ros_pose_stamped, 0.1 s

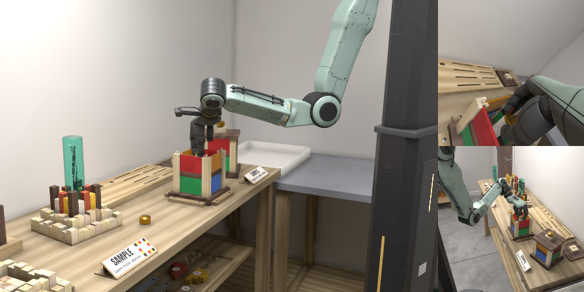R 419 342 125, 13 -9 -99, 84 -52 16, 25, tips 19 33 148, 31 77 150, 8 79 150, -13 52 68. Base. Camera -707 1273 467, 73 -65 -21, -67 -74 1
pose: {position: {x: 0.4190, y: 0.3419, z: 0.1248}, orientation: {x: 0.870, y: 0.486, z: 0.033, w: 0.073}}
gripper: {position: 0.0254}
thumb: {thumb_x: 0.0191, thumb_y: 0.0334, thumb_z: 0.1485}
index: {index_x: 0.0311, index_y: 0.0769, index_z: 0.1499}
middle: {middle_x: 0.0083, middle_y: 0.0789, middle_z: 0.1500}
ring: {ring_x: -0.0134, ring_y: 0.0519, ring_z: 0.0676}
base: {forward: 0.0000, left: 0.0000, turn_left: 0.000}

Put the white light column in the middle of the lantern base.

pose: {position: {x: 0.4196, y: 0.3394, z: 0.1257}, orientation: {x: 0.792, y: 0.607, z: 0.042, w: 0.058}}
gripper: {position: 0.0383}
thumb: {thumb_x: 0.0191, thumb_y: 0.0262, thumb_z: 0.1485}
index: {index_x: 0.0311, index_y: 0.0847, index_z: 0.1498}
middle: {middle_x: 0.0082, middle_y: 0.0847, middle_z: 0.1500}
ring: {ring_x: -0.0134, ring_y: 0.0499, ring_z: 0.0726}
